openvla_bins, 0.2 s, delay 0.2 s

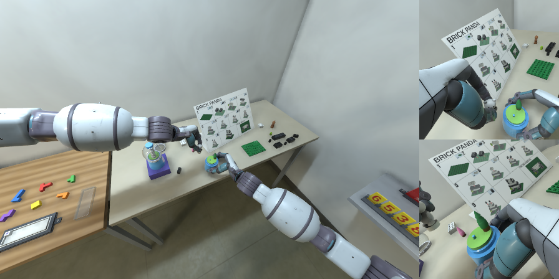R 16 136 790, -82 16 55, 31 -67 67, 72, tips 22 10 153, 30 101 155, 6 104 155. L -55 37 699, 35 70 62, -20 71 -68, 0, tips 22 -45 153, 24 -75 155, 9 -56 78. Head 3 45. Camera 690, 0 -71 -71

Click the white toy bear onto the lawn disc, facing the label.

128 128 128 128 128 128 122 128 128 128 128 128 128 128 128 128 136 132 128 129 113 104 0 128 128 128 128 128 128 128 128 128 128 128
